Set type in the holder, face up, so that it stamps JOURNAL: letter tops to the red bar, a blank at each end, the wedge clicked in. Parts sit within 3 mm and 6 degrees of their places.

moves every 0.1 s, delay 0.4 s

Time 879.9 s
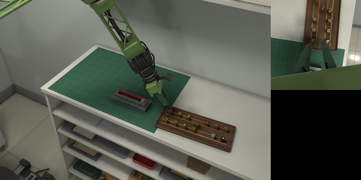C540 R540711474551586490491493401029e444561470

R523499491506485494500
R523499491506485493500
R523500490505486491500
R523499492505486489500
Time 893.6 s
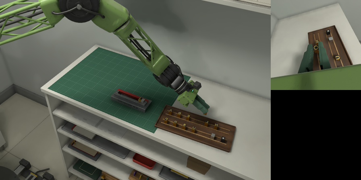C540 R580708460575556465458501409016e456588469

R451501521
R451500521500502500500
R451500521
R452500521500502501500
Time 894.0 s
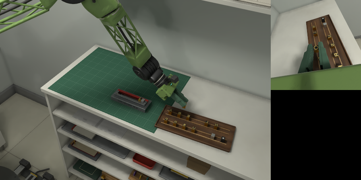C540 R558707469574557464456500410016e450576477

R452501521
R452501520
R454501519500502500500
R461504516
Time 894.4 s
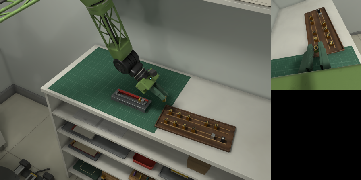C540 R536707479574557463455500411016e444567487

R471508513
R482514507
R490517504
R496512502
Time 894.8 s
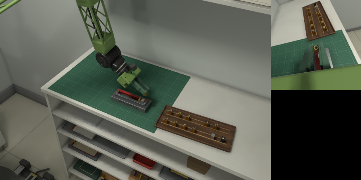C540 R516707487573557462453501412016e437562498

hold
hold
hold
R500505500
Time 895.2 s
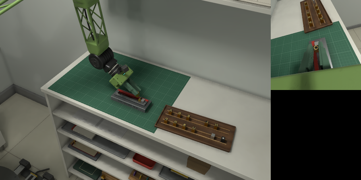C540 R509713490572557461453500412016e436564504

R500509500
R501510500
R500509499
R500508499
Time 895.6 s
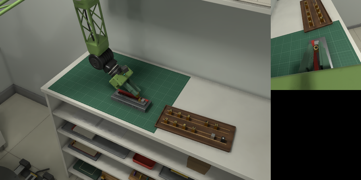C540 R509713490572557461453500412016e437565504

R501507500
R501506500
R501505499
hold
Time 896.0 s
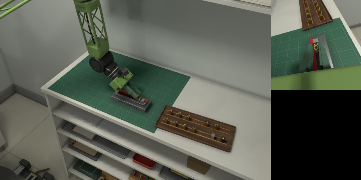C540 R509718490572557461452500412016e438569505

hold
R500500500499500500510
R500500500499500500508
hold
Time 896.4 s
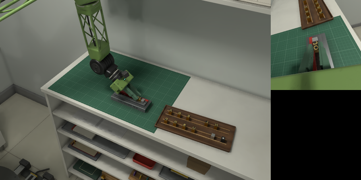C540 R509720490572557461452500412016e439571505

hold
R500499500500500500504
R500489500
R503480498501500500506
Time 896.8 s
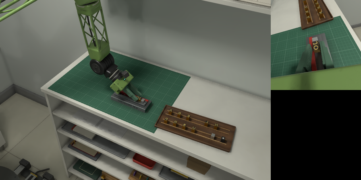C540 R509720490572557461453500412024e439572505

R514479490
R527486481
R536493475500499501500
R539498472500498501500
R541501471
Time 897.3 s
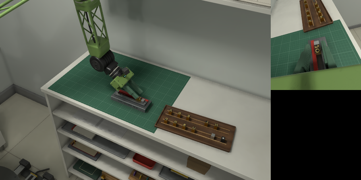C540 R511714489573557461453500412030e438567504

R542502472500498500500
R541501472501498500500
R541502471501498501500
R541502471500498501500
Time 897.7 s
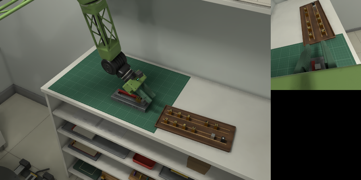C540 R527712478572558462454500411030e442566492

R541501472500498500500
R541501472501498500500
R539502473501498500500
R533506477500498500500
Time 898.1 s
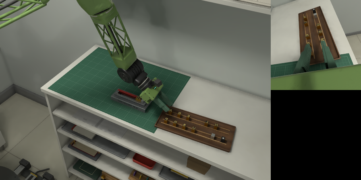C540 R545712465572559464456500410030e448571479

R526511482
R518515488500499500500
R510516493
R505510497
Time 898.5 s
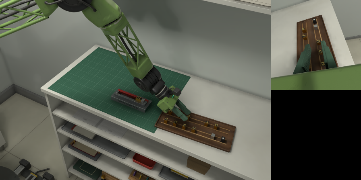C540 R563713453573559466458500409030e453578467

hold
hold
hold
R500507500
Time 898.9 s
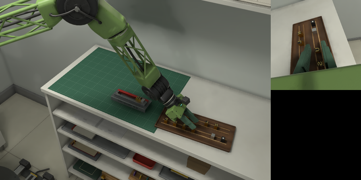C540 R570720448573560467459500409030e457587462

R500512500
R500513500
R500510500
R500506500
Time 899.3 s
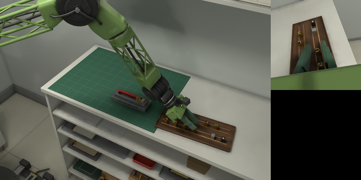C540 R570720448573559467459500409030e457587462

hold
hold
R500499501500500500470
hold
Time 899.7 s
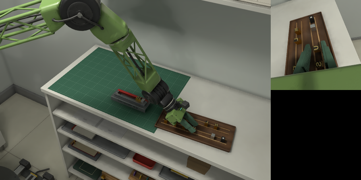C540 R570725448573560467459500409030e458592462

R500500500
hold
hold
hold
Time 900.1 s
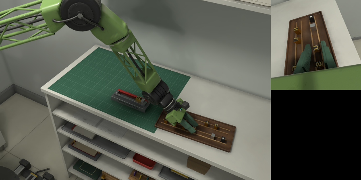C540 R570725448573560467459500409025e458592462

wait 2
R500489500
R499477501
R495465504
R488464508
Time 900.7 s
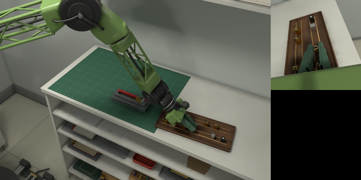C540 R570725448573559467459500409016e458592462

R476473516500501500500
R465486523500502500500
R460495528
R458498529500502500500
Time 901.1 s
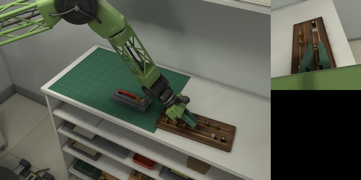C540 R569716449573559467459500409016e456584462

R457500528
R458500529500502501500
R458500529500502501500
R458500529
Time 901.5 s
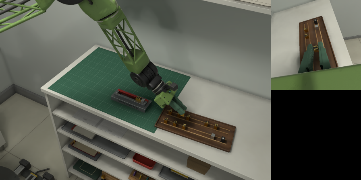C540 R555708458573559466458500409016e449572470

R458500529499502500500
R457500529
R458501529500502500500
R460501527500502501500
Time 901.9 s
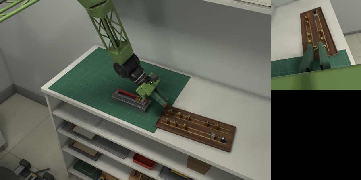C540 R536708471572560465456500410016e444565482

R467503523500502501500
R475507517
R485514510
R492517506
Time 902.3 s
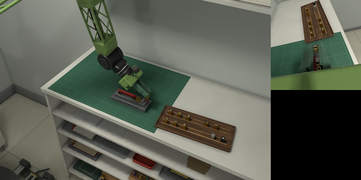C540 R518707484572559463454500411016e437560495

R497511502
hold
hold
hold
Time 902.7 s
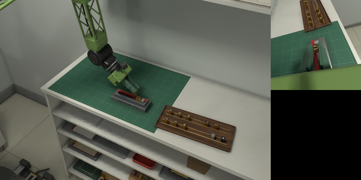C540 R506710492571560462452500412016e434561504

R500505500
R500509500
R501510500
R501509500
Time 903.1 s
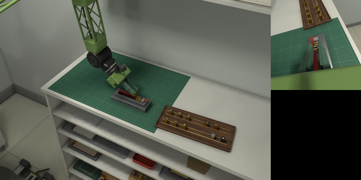C540 R505713492570560462452500412016e435563505

R500508500
R500507500
R501506500
R501505499
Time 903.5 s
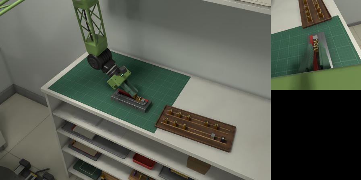C540 R506716492570560462452500412016e436566506

hold
hold
hold
R500501500500500500510
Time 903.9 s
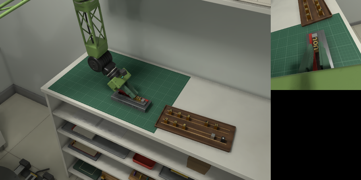C540 R506720492570560462452500412016e438569506

R500501500500500500508
hold
R500499500
R501493500500500500504
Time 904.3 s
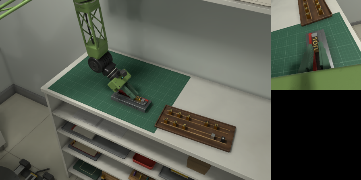C540 R506720492571560462452500412016e438569506

R501482499
R509477492500500500503
R523483481500499500500
R535492472500498500500
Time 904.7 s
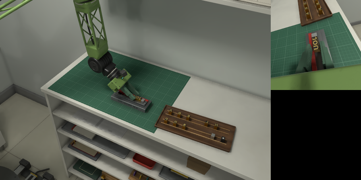C540 R506720492571560462452500412024e438570506

R540498469500498501500
R542501468500498501500
R542502467501498500500
R542502466501497500500
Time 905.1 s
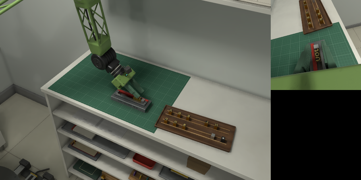C540 R513712486571560462453500412030e437563500

R542501467
R538504470500498500500
R532508475500498500500
R524512481501498500500
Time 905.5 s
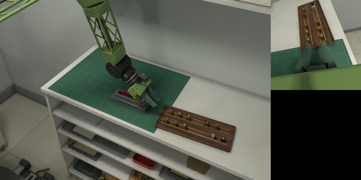C540 R532713472571561465456500410030e444566485

R515517488
R508514494
R503506498
hold
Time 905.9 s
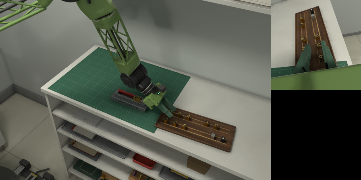C540 R547715459572561467458500409030e449572472

hold
R500501500
hold
R500501500
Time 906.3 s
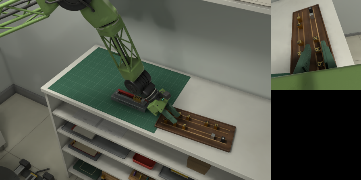C540 R551720457572561468459500409030e452578469

R500505500
R500510500
R501513500
R500511500
R500506500
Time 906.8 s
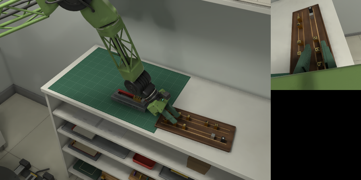C540 R550720456572561468459500409030e452578469

hold
hold
R499501500500500500470
hold
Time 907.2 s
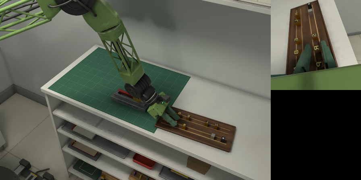C540 R551725457572561468459500409030e454582469

R500500500
hold
hold
hold
hold
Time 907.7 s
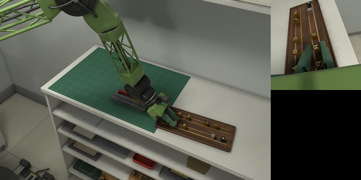C540 R550725457572561468459500409021e454583469

hold
R500488500
R499474501
R493464505
R486463511
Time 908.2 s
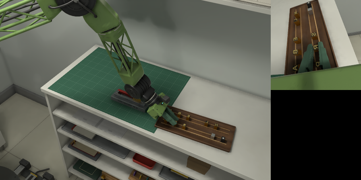C540 R551725457572561468459500409016e454583469

R474474521500502500500
R463488529
R459497533499502500500
R458498533499503500500
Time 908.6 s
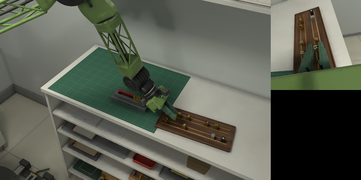C540 R548714458572561468459500409016e451574469

R457499533
R456500533500502501500
R457500533500503501500
R459499532
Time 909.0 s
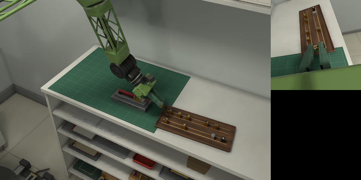C540 R532708471572561466457500410016e444564480

R465503528500502500500
R472507521
R482514514
R490517507
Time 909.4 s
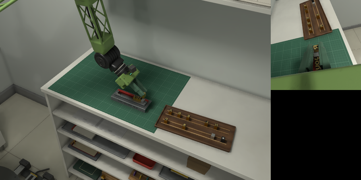C540 R513707486570561464454500411016e437559495

R497512503
hold
hold
hold
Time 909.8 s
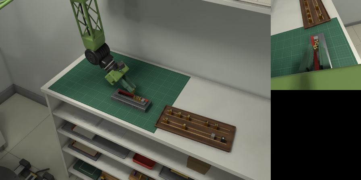C540 R503712493570561462453500412016e433560505

R500505500
R500508500
R500510500
R500510500
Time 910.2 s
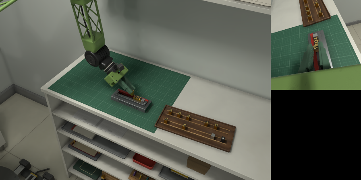C540 R502713494570561463453500412016e434562507

R501508500
R501506500
R500505499
R501505499
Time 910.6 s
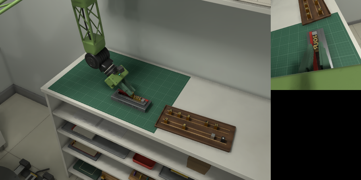C540 R502717494570561462452500412016e435565507

R501503500
R500501500
hold
hold
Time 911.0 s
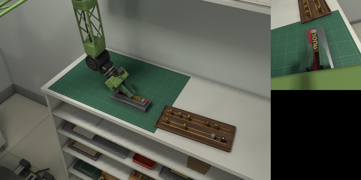C540 R503720494570561463453500412016e436568508

R500500500500501500510
R500500500500501500508
hold
hold
R500494500500500500504
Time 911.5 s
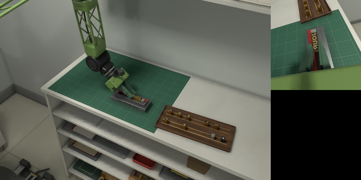C540 R503720494570561462452500412016e437568508

R501483500
R510478496500499500504
R525482489
R538490482500499500500
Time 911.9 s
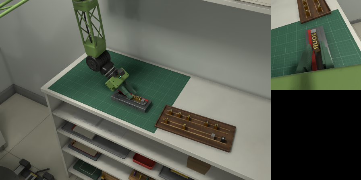C540 R503720494569561462452500412024e437569508

R545496479500499499500
R547500479500499499500
R548501479499499499500
R548500479499498499500
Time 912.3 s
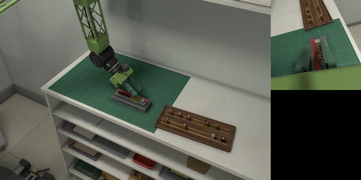C540 R510712490570561463453500412030e435563503

R548501480500498499500
R549502479
R549501479500499499500
R548500479500498499500
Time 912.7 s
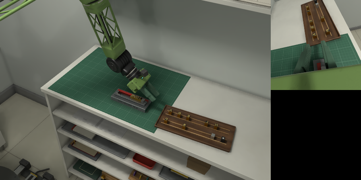C540 R531712481571560463454500411030e442567492

R548501479500498499500
R548501479500498498500
R548501479
R548500479500499499500
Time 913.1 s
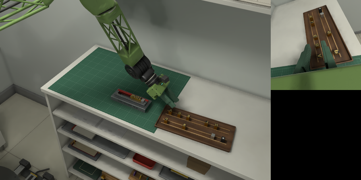C540 R553712472572560464455500411030e448575482

R548501479499498499500
R543504482
R535507485500499499500
R526511490
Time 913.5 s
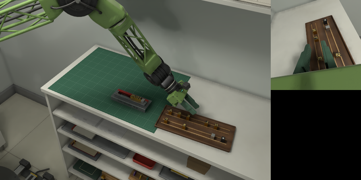C540 R574713462573559465457500410030e454585473

R518516493500499499500
R510515496
hold
hold
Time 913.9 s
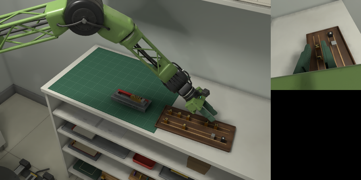C540 R591715454574558466458500409030e460598466

R500500501
hold
R500503500
R500508500
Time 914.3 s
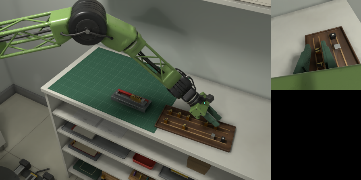C540 R595719453575558466459500409030e462606464

R500512500
R500513500
R500509500
hold
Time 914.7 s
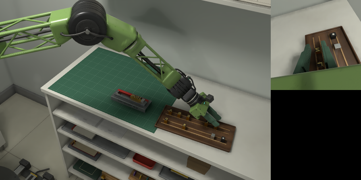C540 R595720453575558467459500409030e462607464

hold
R500499500500500500470
hold
hold
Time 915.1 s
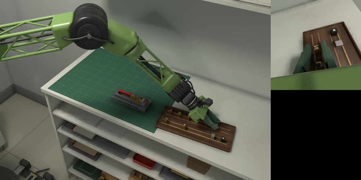C540 R595725453575558467459500409030e463611464

hold
hold
hold
hold
